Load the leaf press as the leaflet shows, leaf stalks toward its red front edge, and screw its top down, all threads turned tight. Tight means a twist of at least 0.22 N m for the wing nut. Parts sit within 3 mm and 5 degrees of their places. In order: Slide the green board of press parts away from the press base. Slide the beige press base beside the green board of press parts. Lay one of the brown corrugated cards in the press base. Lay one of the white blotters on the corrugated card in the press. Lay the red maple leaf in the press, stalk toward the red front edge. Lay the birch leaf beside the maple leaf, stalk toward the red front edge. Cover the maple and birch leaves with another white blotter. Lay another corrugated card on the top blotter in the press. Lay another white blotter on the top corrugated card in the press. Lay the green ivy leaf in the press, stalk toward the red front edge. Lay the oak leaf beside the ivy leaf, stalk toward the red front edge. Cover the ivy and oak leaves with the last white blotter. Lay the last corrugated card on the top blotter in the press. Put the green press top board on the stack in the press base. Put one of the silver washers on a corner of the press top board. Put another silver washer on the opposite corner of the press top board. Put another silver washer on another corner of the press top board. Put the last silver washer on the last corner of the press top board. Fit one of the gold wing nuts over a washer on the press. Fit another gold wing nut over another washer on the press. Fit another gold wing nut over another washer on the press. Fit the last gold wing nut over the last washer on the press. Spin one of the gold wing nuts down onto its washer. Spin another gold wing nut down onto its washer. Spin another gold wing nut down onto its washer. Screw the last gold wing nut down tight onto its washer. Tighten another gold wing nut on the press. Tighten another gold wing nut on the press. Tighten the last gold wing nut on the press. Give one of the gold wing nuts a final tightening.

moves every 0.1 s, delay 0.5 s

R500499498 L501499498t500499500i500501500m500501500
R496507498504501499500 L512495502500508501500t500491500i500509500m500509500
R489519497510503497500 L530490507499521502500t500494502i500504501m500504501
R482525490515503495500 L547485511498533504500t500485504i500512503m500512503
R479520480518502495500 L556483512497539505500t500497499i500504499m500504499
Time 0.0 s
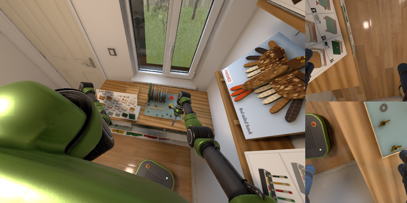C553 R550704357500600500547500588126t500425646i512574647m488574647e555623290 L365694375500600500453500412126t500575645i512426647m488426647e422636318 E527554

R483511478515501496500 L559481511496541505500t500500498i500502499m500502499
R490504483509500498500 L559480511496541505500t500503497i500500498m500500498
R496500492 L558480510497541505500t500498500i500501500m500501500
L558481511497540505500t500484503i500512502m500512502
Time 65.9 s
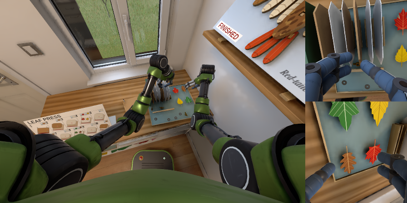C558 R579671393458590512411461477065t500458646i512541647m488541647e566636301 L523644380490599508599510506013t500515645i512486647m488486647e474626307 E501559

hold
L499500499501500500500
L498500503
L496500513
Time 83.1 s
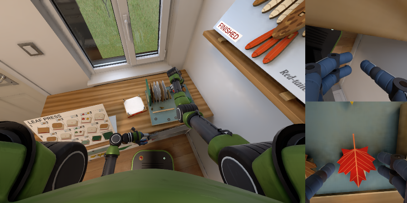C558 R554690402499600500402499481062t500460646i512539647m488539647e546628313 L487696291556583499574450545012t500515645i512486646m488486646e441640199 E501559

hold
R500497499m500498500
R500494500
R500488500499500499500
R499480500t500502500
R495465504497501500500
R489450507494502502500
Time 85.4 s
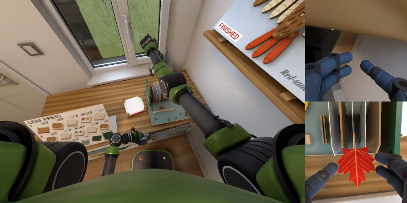C558 R498641403501598481404496472058t500462646i512537647m488538647e517588330 L487696291556583499574450545012t500515645i512486646m488486646e442640199 E501559

R449541456505496502500
R455546454505497503500
R461550451506498503500
R465551449507499504500
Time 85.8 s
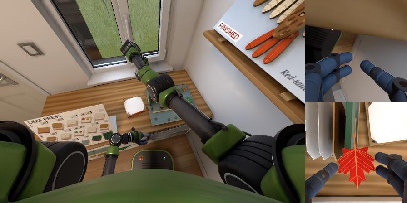C558 R474645392506599486407500464058t500462646i512537647m488538647e504588323 L487696291556583499574450545012t500515645i512486646m488486646e442640199 E501559

R469550445507501504500
R474546445507502504500
R483532459
R492516478502501502500
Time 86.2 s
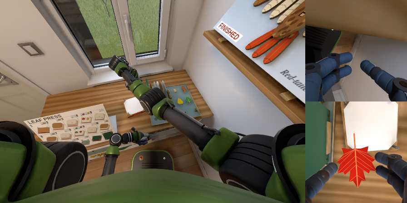C558 R460659379504600491408500461058t500462646i512537647m488538647e498602311 L487696291556583499574450545012t500515645i512486646m488486646e442640199 E501559

R498504493
hold
hold
hold
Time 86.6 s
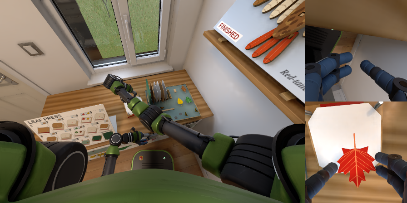C558 R450675362500600499407500462058t500462646i512537647m488538647e498618298 L487696291556583499574450545012t500515645i512486646m488486646e442640199 E501559

hold
hold
R502498499
hold
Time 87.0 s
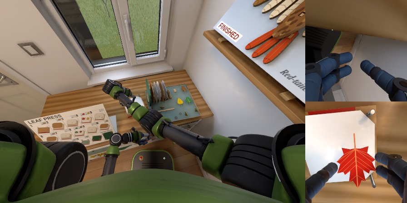C558 R450676361499600499407499463058t500462646i512537647m488538647e498619297 L487696291556583499574450545012t500515645i512486646m488486646e442640199 E501559

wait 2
R501509498500499500500
R502519498500497500500
R502526498
R502526499501498500500
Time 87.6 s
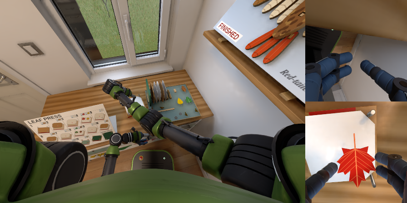C558 R450676361499600499407499463058t500462646i512537647m488538647e498619297 L487696291556583499574450545012t500515645i512486646m488486646e442640199 E501559

R501520499
R501515499
R501508499
hold
hold
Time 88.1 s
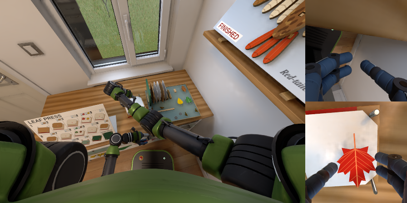C558 R450683360500600499408499460058t500462646i512537647m488538647e498619296 L487696291556583499574450545012t500515645i512486646m488486646e442640199 E501559

hold
Rt500501500m500499500
Rt500501500
Rt500499500i500501500m500501500
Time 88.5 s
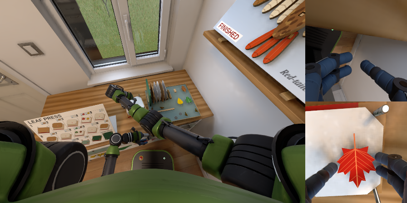C558 R450687360500600500408500460058t500462646i512537647m488538647e498619296 L487696291556583499574450545012t500515645i512486646m488486646e442640199 E501559

Rt500498500i500503500m500502500
Rt500496500i500504500m500504500
Rt500496500i500504500m500504500
Ri500503500m500502500
hold
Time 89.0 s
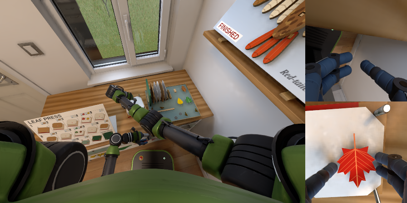C558 R450687360500600500408500460059t500462646i512537647m488538647e498619296 L487696291556583499574450545012t500515645i512486646m488486646e442640199 E501559

hold
R501495499
R501489499
R501475499500499501500
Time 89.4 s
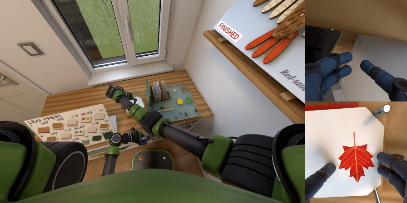C558 R450687360500600500408500460067t500458646i512541647m488542647e498619296 L487696291556583499574450545012t500515645i512486646m488486646e442640199 E501559

R501464499499498503500
R505457496499492510500
R509457493498486517500
R522464484497483524500
R535473475495483529500
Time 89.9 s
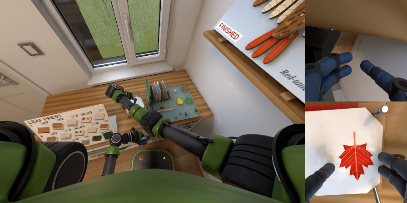C558 R450682360499600500409499460067t500458646i512542647m488542647e499620296 L487696291556583499574450545012t500515645i512486646m488486646e442640199 E501559

R552483468494486530500
R566490467495491527500
R574495469496497522500
R578498472497501517500
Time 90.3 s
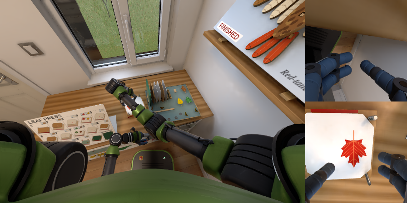C558 R453669358480598496417481447067t500458646i512542647m488542647e507629292 L487696291556583499574450545012t500515645i512486646m488486646e442640199 E501559

R579501480498504512500
R580504492499506506500
R579507505500507499500
R578509514500508492500
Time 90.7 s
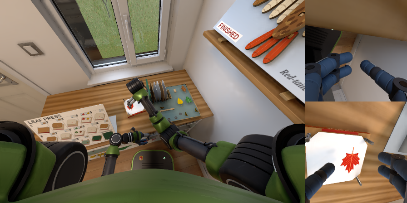C558 R470665348455588489431457441067t500458646i512542647m488542647e529645281 L487696291556583499574450545012t500515645i512486646m488486646e442640199 E501559

R576511520501510487500
R576511524501511483500
R575512527500513480500
R574513529500514478500
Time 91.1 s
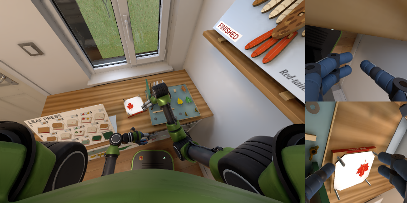C558 R496666344445583491433450446067t500458646i512542647m488542647e543651270 L487696291556583499574450545012t500515645i512486646m488486646e441640200 E501559

R572515531500515477500
R571518532499515477500
R568522535499515477500
R563529537498515478500
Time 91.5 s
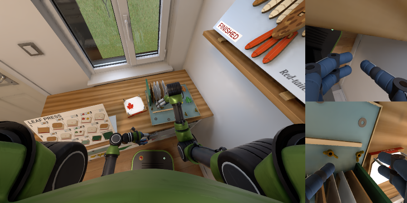C558 R525670353461592498418464456067t500458646i512542647m488542647e547651270 L487696291556583499574450545012t500515645i512486646m488486646e441640200 E501559

R549527533498513481500
R530518521
hold
hold
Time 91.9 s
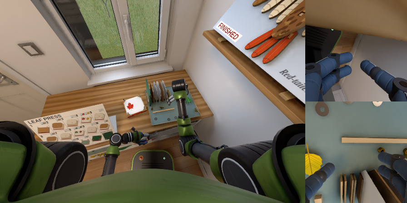C558 R549677364485599501405486472067t500458646i512542647m488542647e549650277 L487696291556583499574450545012t500515645i512486646m488486646e441640200 E501559

hold
hold
hold
hold
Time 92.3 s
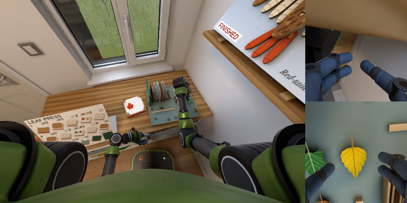C558 R559683370498600499402498481067t500458646i512542647m488542647e550647283 L487696291556583499574450545012t500515645i512486646m488486646e441640199 E501559

R499500500
R499500500
R499501500
hold
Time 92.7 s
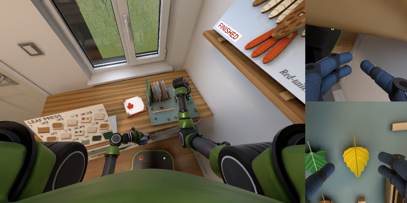C558 R559683370498600500402498481067t500458646i512542647m488542647e550647284 L487696291556583499574450545012t500515645i512486646m488486646e441640199 E501559

hold
hold
R500506498t500504500i500496500m500496500
R501513497500501499500t500505500i500495500m500495500
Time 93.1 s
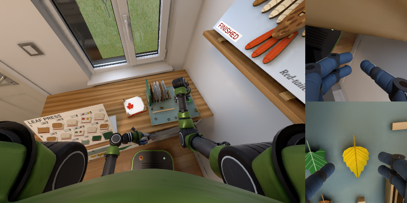C558 R559683371499600500402498481067t500458646i512542647m488542647e549647284 L487696291556583499574450545012t500515645i512486646m488486646e441640199 E501559

R501518497
R500517498t500501500i500499500m500499500
R500511498t500501500i500499500m500499500
R500506499501500500500t500502500i500498500m500498500
R500501499i500499500m500499500
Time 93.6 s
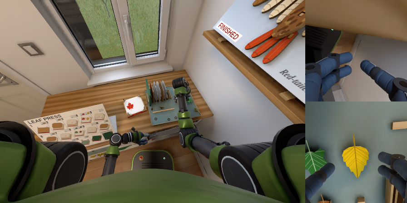C558 R559685370499600500402499481062t500460646i512539647m488539647e549647283 L487696291556583499574450545012t500515645i512486646m488486646e441640199 E501559

hold
R500499499i500499500m500499500
hold
hold
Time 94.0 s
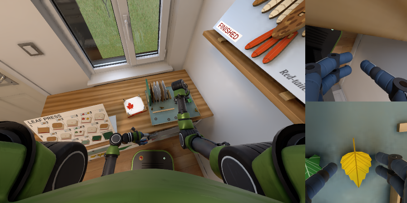C558 R559690370499600500402499481058t500462646i512537647m488537647e549648282 L487696291556583499574450545012t500515645i512486646m488486646e441640199 E501559

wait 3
R500499499t500505500i500495500m500494500
hold
Rt500506500i500495500
Rt500502499i500498499m500498499
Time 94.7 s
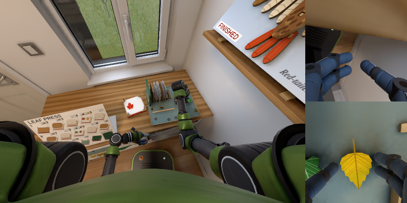C558 R559690370499600500402499481055t500464646i512536647m488536647e549648282 L487696291556583499574450545012t500515645i512486646m488486646e441640199 E501559

Rt500502499i500498499m500498499
R500499499t500502499
Ri500498500
hold
hold
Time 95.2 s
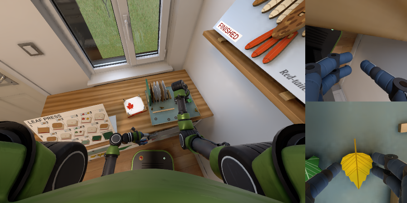C558 R559690370499600500402499481045t500469645i512531646m488530646e549648282 L487696291556583499574450545012t500515645i512486646m488486646e441640199 E501559

R500497499
R500494499
R500486499
R500478498499499501500
R495472495499492505500
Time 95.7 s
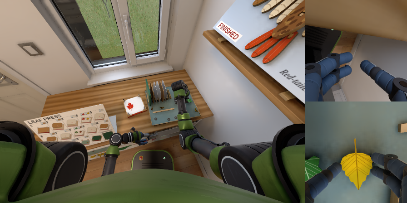C558 R559690370499600500402499481045t500469645i512531647m488530646e549648282 L487696291556583499574450545012t500515645i512486646m488486646e441640199 E501559

R490470489498485510500
R482471483498479514500
R477471478498477516500
R470471474498476516500
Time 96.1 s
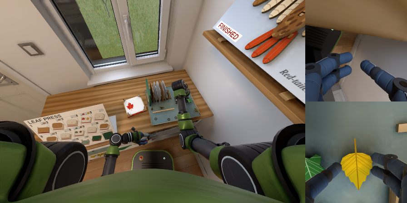C558 R559686370499600500402499481045t500469645i512531647m488530646e549648282 L487696291556583499574450545012t500515645i512486646m488486646e441640199 E501559

R465472470498476516500
R458473467499476516500
R452474464499477516500
R444477463499479516500
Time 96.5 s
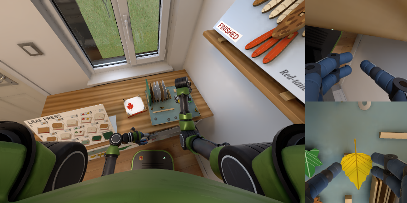C558 R554677366486599497408486462045t500469645i512531647m488530646e550649280 L487696291556583499574450545012t500515645i512486646m488486646e441640199 E501559

R439481464500481515500
R433486467500485514500
R430490471499488513500
R427493476498492512500
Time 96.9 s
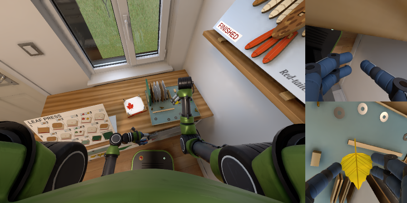C558 R538666354469594489429469437045t500469645i512531647m488530646e550650275 L487696291556583499574450545012t500515645i512486646m488486646e441640199 E501559

R426495481498495510500
R425498486497499507500
R424500491497502504500
R424504499498506499500
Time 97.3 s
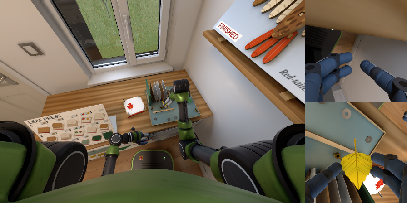C558 R519662344459589483445460427045t500469645i512531647m488530646e548652270 L487696291556583499574450545012t500515645i512486646m488486646e441640200 E501559

R426507509500510494500
R438511521503514488500
R452513531505516483500
R468515536506517480500
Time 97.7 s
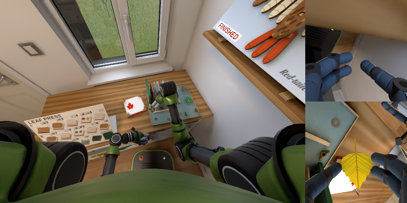C558 R491661339452585478451453427045t500469645i512531647m488530646e542651271 L487696291556583499574450545012t500515645i512486646m488486646e441640200 E501559

R479517538506518479500
R488518537504519479500
R493519535503520479500
R496519531502520479500
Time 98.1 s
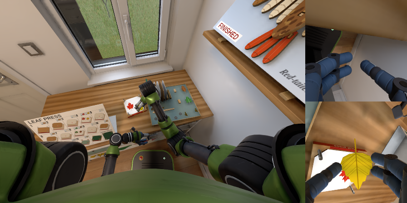C558 R471665347462592487434463434045t500469645i512531647m488530646e530646279 L487696291556583499574450545012t500515645i512486646m488486646e442640200 E501559

R499517527502519480500
R501511517502513486500
R502505508
hold
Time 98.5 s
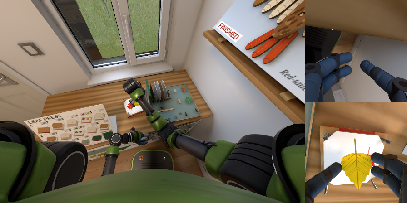C558 R467672360484599496415484450045t500469645i512531647m488530646e517637289 L487696291556583499574450545012t500515645i512486646m488486646e442640199 E501559

hold
hold
hold
R501509499500499500500
